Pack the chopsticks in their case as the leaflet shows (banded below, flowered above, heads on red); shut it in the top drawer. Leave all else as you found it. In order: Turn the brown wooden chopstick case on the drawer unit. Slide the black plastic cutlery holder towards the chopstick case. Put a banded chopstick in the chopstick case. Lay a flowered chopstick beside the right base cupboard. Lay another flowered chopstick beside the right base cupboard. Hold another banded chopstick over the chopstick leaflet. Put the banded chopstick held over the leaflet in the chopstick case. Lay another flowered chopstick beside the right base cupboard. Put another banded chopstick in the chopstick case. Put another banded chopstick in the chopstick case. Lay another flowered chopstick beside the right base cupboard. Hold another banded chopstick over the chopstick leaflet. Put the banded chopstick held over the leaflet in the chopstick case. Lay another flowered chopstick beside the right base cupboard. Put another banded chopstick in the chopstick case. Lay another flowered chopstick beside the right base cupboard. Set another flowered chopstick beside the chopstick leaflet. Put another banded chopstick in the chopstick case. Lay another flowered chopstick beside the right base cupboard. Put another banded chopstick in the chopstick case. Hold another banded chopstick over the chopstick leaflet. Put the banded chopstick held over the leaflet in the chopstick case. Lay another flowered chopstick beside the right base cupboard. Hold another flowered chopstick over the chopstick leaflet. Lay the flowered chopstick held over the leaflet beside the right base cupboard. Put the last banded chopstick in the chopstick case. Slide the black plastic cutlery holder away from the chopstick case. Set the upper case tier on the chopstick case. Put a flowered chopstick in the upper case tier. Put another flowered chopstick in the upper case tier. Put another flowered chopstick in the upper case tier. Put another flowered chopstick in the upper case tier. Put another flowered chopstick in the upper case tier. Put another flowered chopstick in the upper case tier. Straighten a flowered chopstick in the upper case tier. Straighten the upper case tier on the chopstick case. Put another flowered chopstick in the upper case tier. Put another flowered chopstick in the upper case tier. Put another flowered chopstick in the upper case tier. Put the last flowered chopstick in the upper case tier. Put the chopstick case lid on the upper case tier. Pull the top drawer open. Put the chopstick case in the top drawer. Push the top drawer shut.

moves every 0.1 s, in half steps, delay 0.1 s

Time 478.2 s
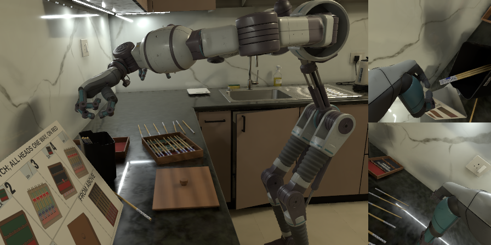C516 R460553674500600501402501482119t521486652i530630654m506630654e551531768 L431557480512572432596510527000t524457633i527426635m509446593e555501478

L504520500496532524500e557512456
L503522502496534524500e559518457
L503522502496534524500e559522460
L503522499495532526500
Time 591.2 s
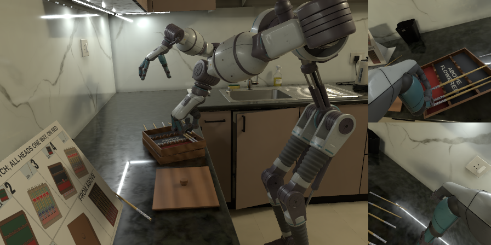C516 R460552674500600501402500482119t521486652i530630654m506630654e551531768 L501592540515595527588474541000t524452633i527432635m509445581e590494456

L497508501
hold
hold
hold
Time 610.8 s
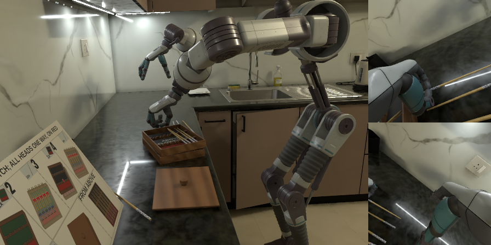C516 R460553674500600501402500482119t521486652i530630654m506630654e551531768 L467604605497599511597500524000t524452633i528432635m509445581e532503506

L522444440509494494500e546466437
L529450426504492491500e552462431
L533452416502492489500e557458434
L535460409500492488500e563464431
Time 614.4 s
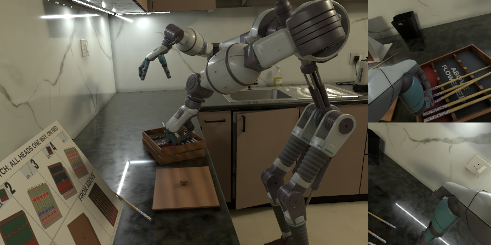C516 R460553674500600501402500482119t521486652i530630654m506630654e551531768 L495603539515594529586473542000t524452633i527432635m509445581e585498458

hold
Lt500502500i500499500
Li500498500
Lt500504500i499496500m500500501
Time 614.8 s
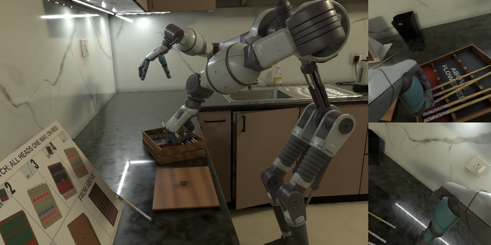C516 R460553674500600501402500482119t521486652i530630654m506630654e551531768 L495603539515594529586473542000t524453633i527431635m509445581e585498458

Lt500504500i499495500m500501506
Lt500504500i499496500m500500507
Lm500500508
Li500499500m499500507
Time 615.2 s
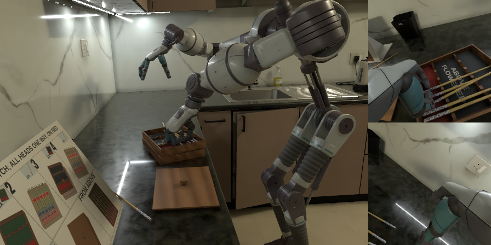C516 R460553674500600501402500482119t521486652i530630654m506630654e551531768 L495603539515594529586473542001t524457633i527426635m509445586e585498458

hold
L500498500
L498486499m500500501
L499470497
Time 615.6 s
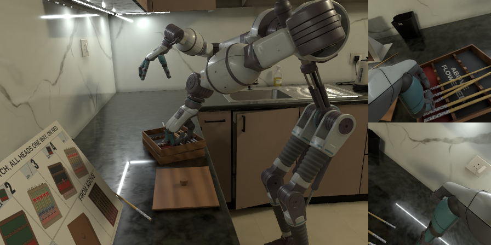C516 R460553674500600501402500482119t521486652i530630654m506630654e551531768 L495602539515594529586473542002t524458633i527425635m508446592e585498458

L500452500e508478498
L498444511e502472501
L489446546493506500500e464470519
L482456579487510501500e427470539
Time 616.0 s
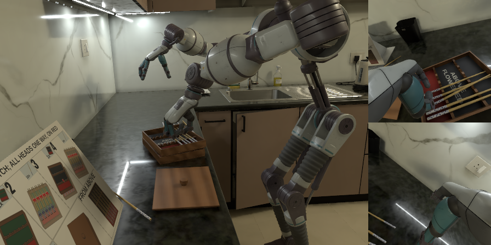C516 R460553674500600501402500482119t521486652i530630654m506630654e551531768 L494592540515595529587473542002t524458633i527425635m508446592e587494458

L474468602484512502500e403472554
L474478607484512502500e394476567
L475488608483512504500e397482571
L475492605484512506500e400488578
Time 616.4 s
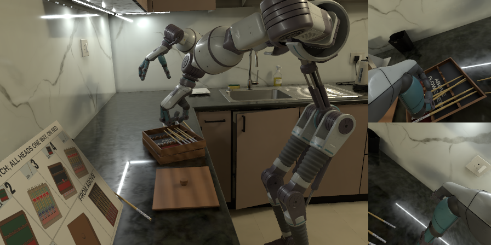C516 R460553674501600501402501482119t521486652i530630654m506630654e551531768 L489587560516597517590479538002t524458633i527425635m508446592e569489468

L476504606487512508500e403496583
L479520606488512507500e407506588
L476524603491512511500e417512584
L475530601492510512500e424520584
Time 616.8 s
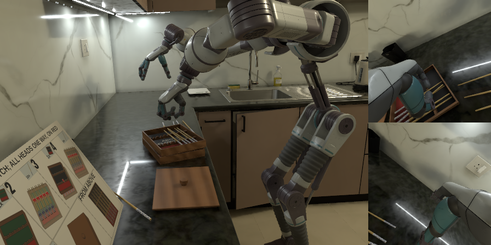C516 R460553674500600501402500482119t521486652i530630654m506630654e551531768 L484588581512599506594487531002t524458633i527425635m508446592e549488484

L481546595493510510500e430532586
L479542591495510511500e439532582
L486546577496508509500e452536571
L490542560497506508500e464536555
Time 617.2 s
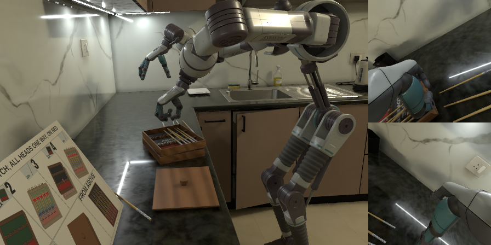C516 R460553674500600501402501482119t521486652i530630654m506630654e551531768 L480596600505600501597495525002t524458633i527425635m508446592e534492502

L490530541498504506500e478524538
L494524527500502504500e485520526
L496512517e492514516
L501510510501502503500e496508507
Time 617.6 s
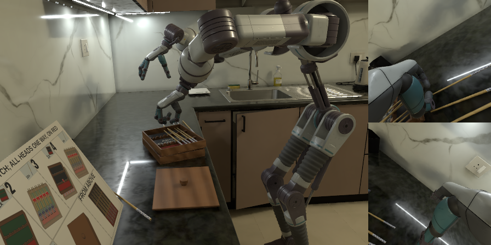C516 R460553674500600501402500482119t521486652i530630654m506630654e551531768 L478602609501600500597499523002t524458633i527425635m508446592e528498512

L498502506
hold
hold
hold
L495522497500504500500t501502500i500498500
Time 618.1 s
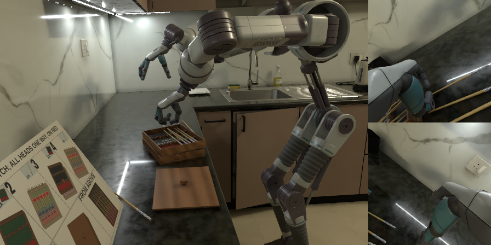C516 R460553674500600501402500482119t521486652i530630654m506630654e551531768 L478603610500600500598500522002t524458633i527425635m508446592e528499513

L487544494500508500500t500502500
L485552493501508498500t500502500e501528498
L487542494500508500500e500518500
L494528498e500514500
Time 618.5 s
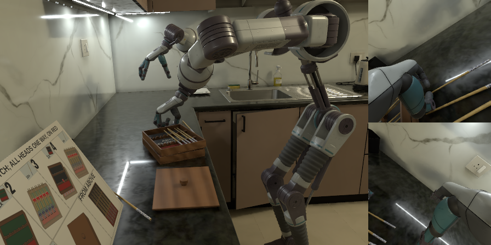C516 R460553674500600501402500482119t521486652i530630654m506630654e551531768 L476610609501600500598499518005t524460633i527424636m508446592e528503513

L500518500e500514500
L500512500502500501500e501508498
L500514500
L500510500
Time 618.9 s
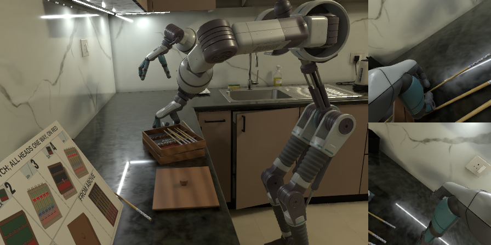C516 R460553674500600501402500482119t521486652i530630654m506630654e551531768 L475615608500600500599500516005t524460633i527423636m508446592e528506513

hold
Li499499501
hold
Lt500498500i499500501
Lt500495500i500504501
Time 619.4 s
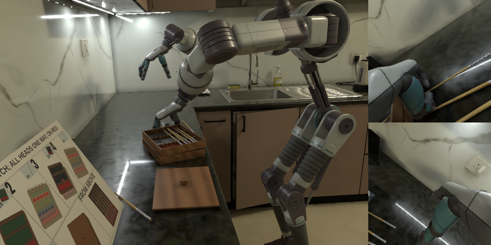C516 R460553674500600501402500482119t521486652i530630654m506630654e551531768 L475615608500600500599500516005t524460633i527424635m508446592e528506513

hold
Lt500496500
Lt500497500i500504501
Lt500497500i500504501
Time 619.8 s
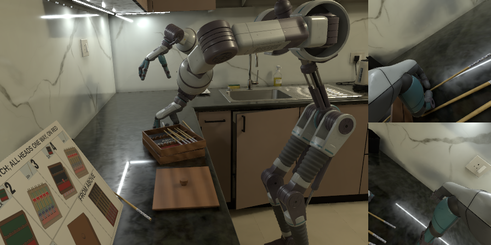C516 R460553674500600501402500482119t521486652i530630654m506630654e551531768 L474615608500600500599500516000t524455633i527428635m508446592e528506513

Lt500497500i500504501
Lt500496500i500504501
Lt500496500i500504500
Lt500496500
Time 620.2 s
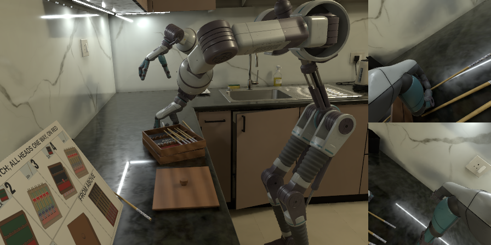C516 R460553674500600501402500482119t521486652i530630654m506630654e551531768 L474615608500600500599500516000t524452633i527432635m508446592e528506513

Lt500500499i500501499
Lt501498498i501503498m500500496
hold
L502502501
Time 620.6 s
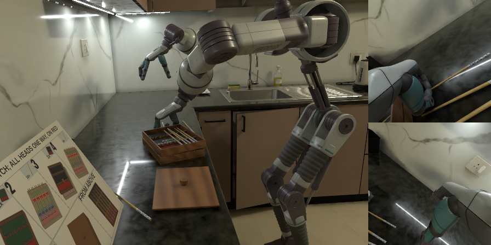C516 R460553674500600501402500482119t521486652i530630654m506630654e551531768 L475615608500600500599500516000t524451633i528433635m508446590e528506513

L502496501i500503499m500500496
L502486501m500500496
L501474498504500500500
L499466497513500501500m500500496
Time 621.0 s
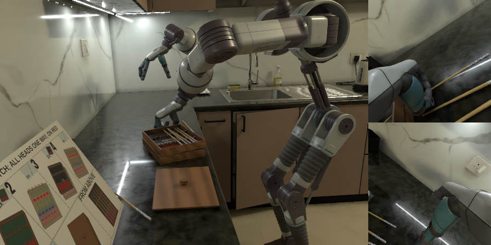C516 R460553674500600501402500482119t521486652i530630654m506630654e551531768 L475613609500600500599500516000t524451633i528433635m508446586e528506513

L500458493524500504500e529490447
L501452491530500505500e540492435
L499448490527502503500t500498499m500499498e539490440
L498450492518506502500e530482453
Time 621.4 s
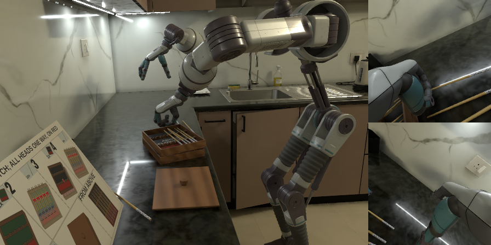C516 R460553674500600501402500482119t521486652i530630654m506630654e551531768 L475604608497599517599500516000t525451633i528433635m509446582e533504504

L495458492500512500500e511462483
L493460493483518496500
L488462492476520494500
L492468490471522493500
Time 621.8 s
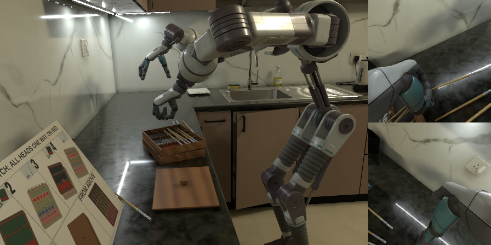C516 R460552674500600501402500482119t521486652i530630654m506630654e551531768 L474595606500599514600499506000t525451633i528433635m508445581e536496499

L493468488469524492500
L490466489470524490500e486428541
L490470489472524489500e487432542
L492472490473524490500e490442537
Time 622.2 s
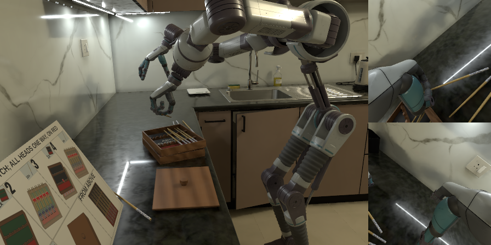C516 R460553674500600501402500482119t521486652i530630654m506630654e551531768 L472589603506600493599493490000t525451633i528433635m508445581e533483506

L492476490474524488500e492452535
L490478489474524488500e492458535
L490476489475526486500e492458538
L492480487475526486500
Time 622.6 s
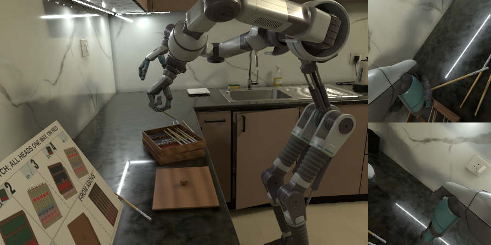C516 R460553674500600501402500482119t521486652i530630654m506630654e551531768 L471584600510596473595482475000t525451633i528433635m508445581e532472513

L490480489478528486500
L493486488479528484500
L492486487479528484500
L493486488479528484500
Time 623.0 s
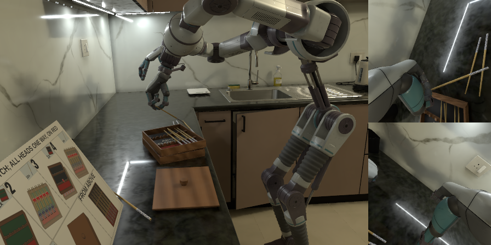C516 R460553674500600501402501482119t521486652i530630654m506630654e551530768 L469580597513589456586468460000t525451633i528433635m508445581e530466519

L493490488482528484500
L493490488483528482500
L494494487483528482500e494494520
L494494487486530481500e494498517
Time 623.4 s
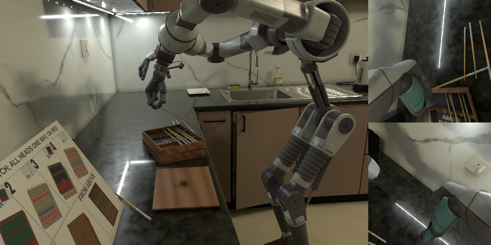C516 R460553674500600501402500482119t521486652i530630654m506630654e551530768 L468577593513580442572452449000t525451633i528433635m508445581e529465523

L494496487486530481500e495502511
L493492486488530482500e495502511
L497502486489530481500
L494500484490530479500
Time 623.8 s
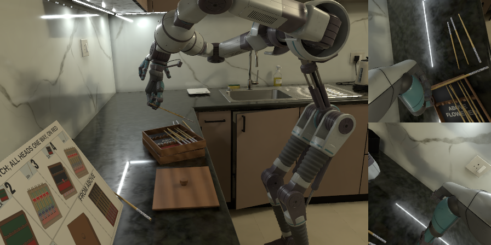C516 R460553674500600501402501482119t521486652i530630654m506630654e551531768 L467576590508573432552439441000t525451633i528433635m508445581e528465526

L493498486491530480500
L495502485491530480500
L495502485493530481500
L495504485494532480500e494514506
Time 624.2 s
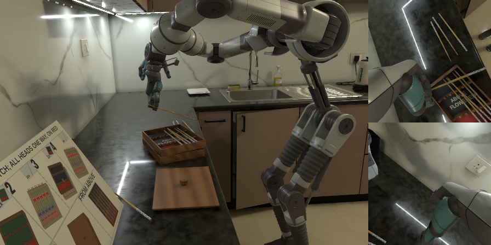C516 R460553674500600501402500482119t521486652i530630654m506630654e551531768 L465576587503568427529429436000t525451633i528433635m508445581e527468527

L495506485497532479500
L495508485497532479500
L495510485499530480500
L495510485499532480500
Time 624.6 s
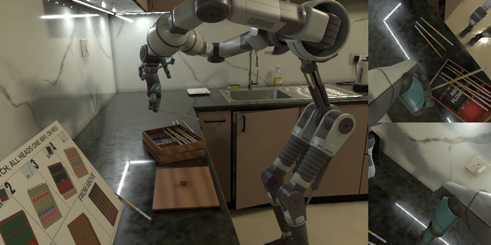C516 R460553674500600501402501482119t521486652i530630654m506630654e551530768 L464577584495566425503425434000t525451633i528433635m508445581e526472527

L494510484500532481500
L496512483500532481500e497518498
L496512483503530481500e497518498
L496512483503532481500e498518496
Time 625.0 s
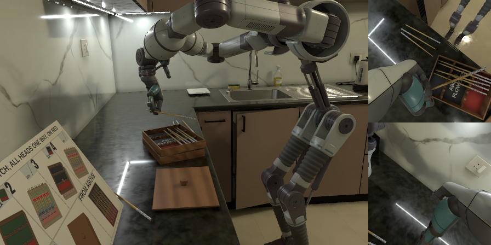C516 R460553674500600501402500482119t521486652i530630654m506630654e551531768 L463579581487568428477427435000t525451633i528433635m508445581e525477526

L495514482505532482500
L495516482508532481500
L495516482508530481500
L495518482509532482500
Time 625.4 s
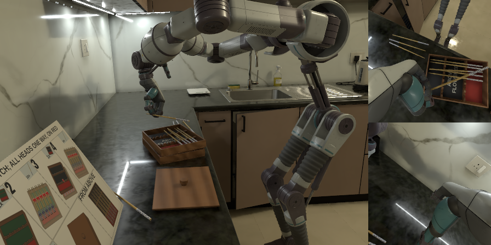C516 R460553674500600501402500482119t521486652i530630654m506630654e551531768 L461582577481574435453435440000t525451633i528433635m508445581e525481524

L495520482508532484500
L495520482510532485500e502520489
L495520482511530483500e500522493
L496522481511530483500e501526491
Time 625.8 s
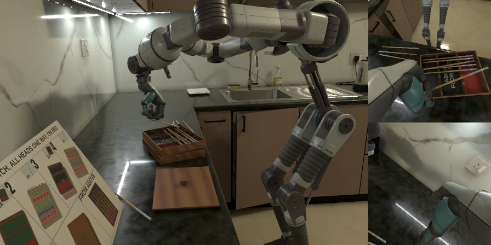C516 R460553674500600501402500482119t521486652i530630654m506630654e551531768 L460587574476580446433445449000t525451633i528433635m508445581e525487521

L496522483511528486500e501526491
L495518485509524489500
L498520492507514493500
L499518497
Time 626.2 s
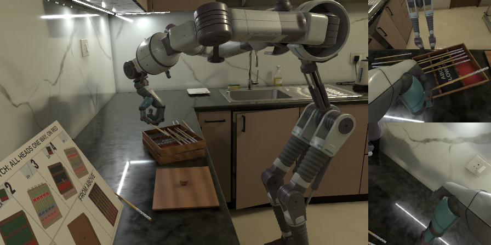C516 R460553674500600501402500482119t521486652i530630654m506630654e551531768 L459591571475587457420456459000t525451633i528433635m508445581e525492519

L500512500
L500510500
L500506500
hold
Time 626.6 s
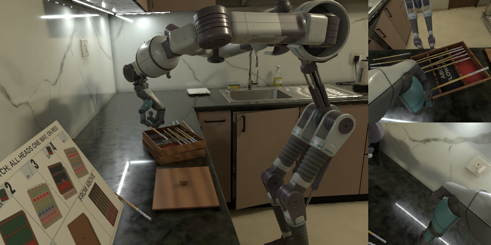C516 R460553674500600501402500482119t521486652i530630654m506630654e551531768 L459594571475587458419457460000t525451633i528433635m508445581e525494519

hold
hold
L503508495513502506500
L505516489525504514500
L506520483531506515500e537512424
